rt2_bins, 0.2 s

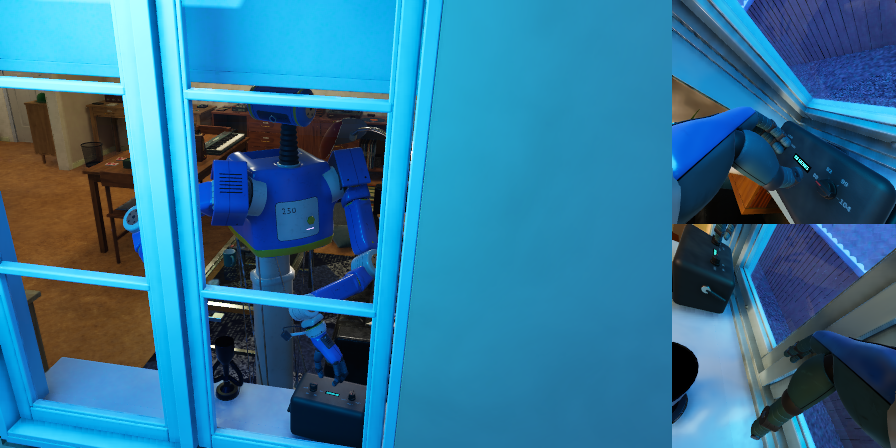R 288 -424 220, 0 0 -100, 100 0 0, 96, tips 15 -12 123, 21 106 124, 4 106 125. L 523 -96 212, -1 0 -100, -89 -45 1, 35, tips 15 -22 124, 21 -72 125, 4 -72 125. Camera 1534 -682 1202, -79 46 -39, 49 87 4

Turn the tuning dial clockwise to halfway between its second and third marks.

0 128 128 128 128 128 128 0 128 128 128 128 128 128 128 128 128 118 118 126 128 127 173 162 128 128 128 128 128 128 128 128 128
